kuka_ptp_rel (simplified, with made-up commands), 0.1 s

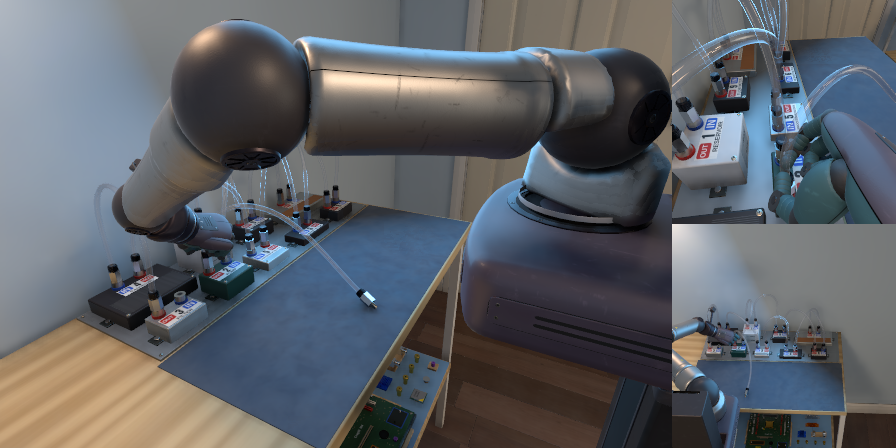R joints -49 84 -58 73 14 48 145, 660 17 93, 54 -23 -81, -40 -92 0, 0, tips 18 36 106, 19 56 108, 7 45 63, -10 43 56, -22 41 51. Torso joints 750. Base. Camera 82 497 451, 46 -79 -40, -87 -49 -3

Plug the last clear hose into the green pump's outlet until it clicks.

GRIP(5.2)
SET_thumb({thumb_x -1.0, thumb_y -12.2, thumb_z 4.1})
SET_index({index_x -2.0, index_y 12.0, index_z 3.0})
SET_middle({middle_x -1.0, middle_y -0.3, middle_z 4.3})
SET_ring({ring_x 0.0, ring_y -2.3, ring_z 3.4})
